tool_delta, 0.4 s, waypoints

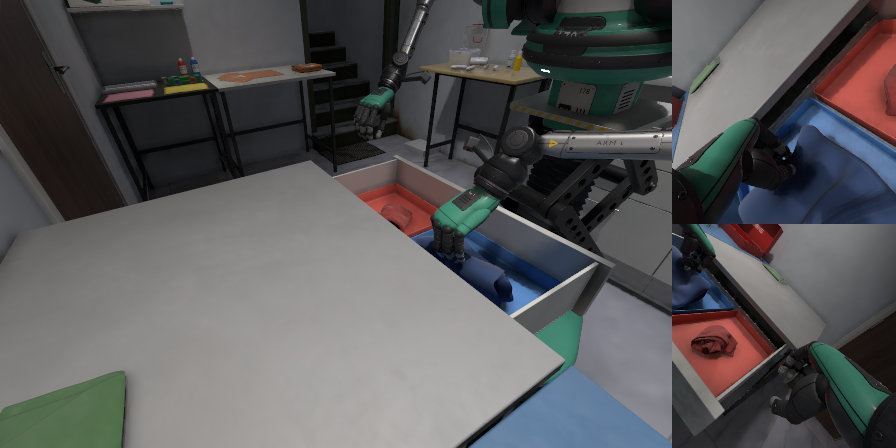R 99 301 900, -15 97 -17, -64 -23 -74, 35, tips 15 22 124, 21 72 125, 4 72 125, -13 73 121, -28 75 109. L 203 391 464, 7 100 2, 96 -7 27, 3, tips 15 -34 125, 21 -52 126, 2 -52 127, -13 -48 122, -28 -49 109. Base. Camera 487, -3 57 82, 100 5 0

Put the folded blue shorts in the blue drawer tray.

Rt500500500i500500500r500501500l500500500 L499480518522500502497t503464483i498522490m503512494r500500499l500500500 B500500500
